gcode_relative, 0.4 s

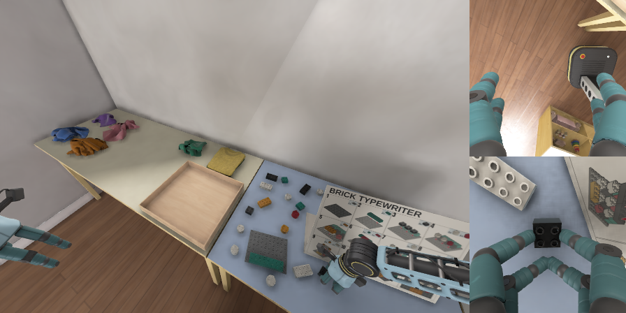R 269 -346 33, 0 0 -100, 66 -75 0, 24, tips 19 -21 129, 19 20 130, -19 5 126, -19 -5 126. L 273 449 338, 0 0 -100, 0 -100 0, 112, tips 19 66 131, 19 -66 131, -19 -66 131, -19 66 131. Base. Camera 135 -2 738, 74 -2 -67, -3 -100 0

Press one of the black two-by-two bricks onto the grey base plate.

T1 G91 G1 X5.7 Y11.1 Z27.6 A0.4 B-0.1 C14.0 S9.4
